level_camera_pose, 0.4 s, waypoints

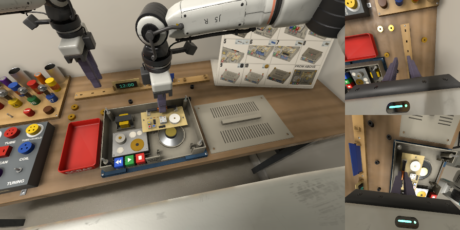R -35 396 309, 0 100 0, 20 0 -98, 9. L -272 367 410, 0 100 0, -20 0 98, 33. Base. Head -10 55. Camera 464, 0 82 57, 100 0 0
R491599327500600500520500402009 L432592352500600500480500598033 B500500500 E500500

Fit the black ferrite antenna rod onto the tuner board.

R491602327500600500520500402000
